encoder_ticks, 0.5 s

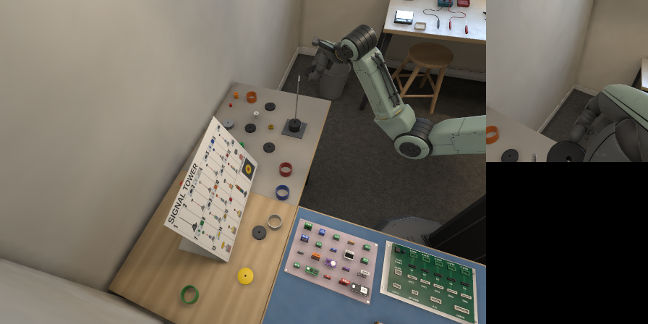R joints 48 43 98 -26 -102 61, 505 -566 319, 39 -18 -91, -42 -91 0, 28, tips 22 23 130, 22 87 130, 8 54 76, -14 51 68. Torso joints 617. Base. Camera 829 209 960, -2 -57 -82, -98 17 -9
2589,2537,3160,1756,883,2746,28,22,23,130,22,87,130,8,54,76,-14,51,68,617,0,0,2048

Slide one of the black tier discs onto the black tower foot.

2576,2587,3050,1760,929,2790,13,22,33,127,23,78,127,8,54,75,-14,51,68,617,0,0,2048
